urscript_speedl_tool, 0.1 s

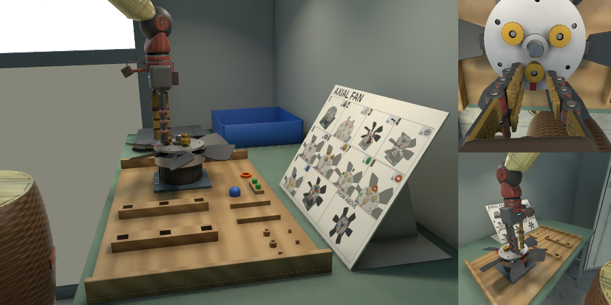R -182 236 1024, -1 100 -1, 27 0 -96, 31. Base. Camera 387, -1 28 96, 100 3 0

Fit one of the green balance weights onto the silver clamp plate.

speedl(in_tool([0.024, 0.009, -0.082, 0.07, 0.02, 0.00]), a=5)
rq_move(201)
set_base([0.000, 0.000, 0.00])
